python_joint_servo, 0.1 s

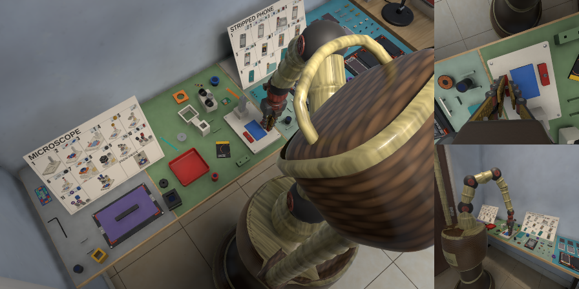R joints 43 17 41 103 1 19 163, 366 -309 848, 0 1 -100, 44 90 0, 13. Torso joints 277. Base. Camera 42 404 2092, 29 -35 -89, -73 -68 3
arm.servo_j([0.748, 0.303, 0.713, 1.791, 0.010, 0.335, 2.843])
arm.gripper.move(0.013)
torso.move(0.277)
base.move(0.000, 0.000, 0.000)

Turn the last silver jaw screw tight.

arm.servo_j([0.748, 0.304, 0.713, 1.790, 0.010, 0.336, 2.826])
arm.gripper.move(0.022)
